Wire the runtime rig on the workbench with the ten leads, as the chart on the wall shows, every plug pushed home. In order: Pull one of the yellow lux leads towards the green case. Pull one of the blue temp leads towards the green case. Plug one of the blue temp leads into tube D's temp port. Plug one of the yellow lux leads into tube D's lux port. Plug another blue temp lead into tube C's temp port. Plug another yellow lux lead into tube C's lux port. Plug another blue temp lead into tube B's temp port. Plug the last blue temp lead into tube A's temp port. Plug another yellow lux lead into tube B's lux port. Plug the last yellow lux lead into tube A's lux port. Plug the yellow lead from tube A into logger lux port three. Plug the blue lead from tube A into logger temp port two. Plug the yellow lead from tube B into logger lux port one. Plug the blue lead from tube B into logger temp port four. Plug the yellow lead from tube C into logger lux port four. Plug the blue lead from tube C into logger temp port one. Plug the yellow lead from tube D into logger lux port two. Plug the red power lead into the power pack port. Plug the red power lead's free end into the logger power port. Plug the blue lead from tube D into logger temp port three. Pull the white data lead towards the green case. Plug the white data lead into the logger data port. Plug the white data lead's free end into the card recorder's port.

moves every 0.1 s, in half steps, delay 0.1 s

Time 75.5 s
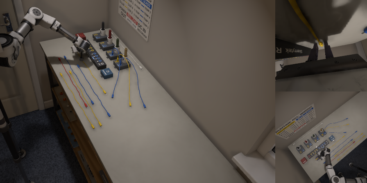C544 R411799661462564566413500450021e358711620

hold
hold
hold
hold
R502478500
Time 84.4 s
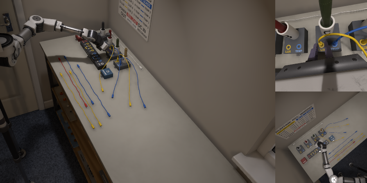C544 R477791655551577539561500420021e359725621

R475464482
R464450473497506505500e464456503
R457446468493512509500
R459454470490518516500
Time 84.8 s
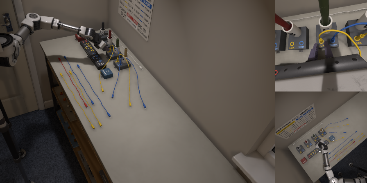C544 R472784652551578538559500419021e353720622

R465470471487524520500
R471484470487528522500
R471494472487528522500
R475498471490528524500e504490497
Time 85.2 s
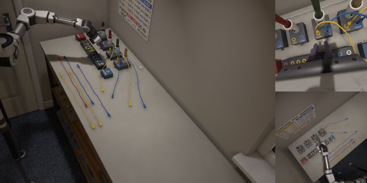C544 R464777645545586523545501411021e348713621

R476500473491528524500e514490498
R478500473491526524500e518492497
R478502475492526526500
R480502477494528525500
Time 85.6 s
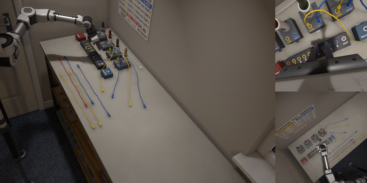C544 R458776639532594509526500403021e350712621

R483502478496526525500
R483502478498526525500
R482502476500528526500
R481504479500526526500
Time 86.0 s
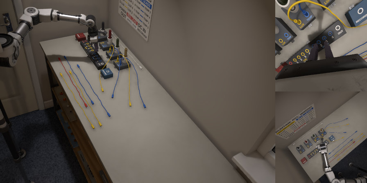C544 R454777634515599501505500400021e356711620

R483504478502526526500e535486491
R483504480502526526500e535484489
R485502480504526526500
R484504478506528525500
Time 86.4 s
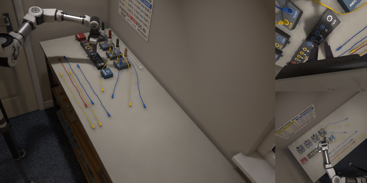C544 R450777630496600501485500401021e363708618

R484502478506528523500
R483504478508526523500
R484504478510526523500
R484504478510526523500
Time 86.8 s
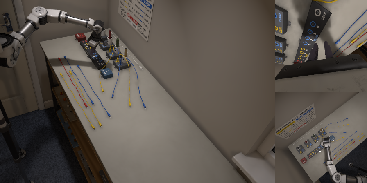C544 R446778625479597508465500406021e369707616

R484504478512526524500e530482483
R484504476514528522500
R484504476514528522500
R482506476513526520500
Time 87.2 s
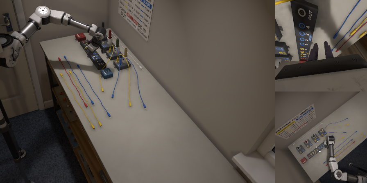C544 R443779620466591523446501416021e375703613

R482508474515526520500
R480508473517526520500
R482508472517526518500
R479510471519526517500e522486484
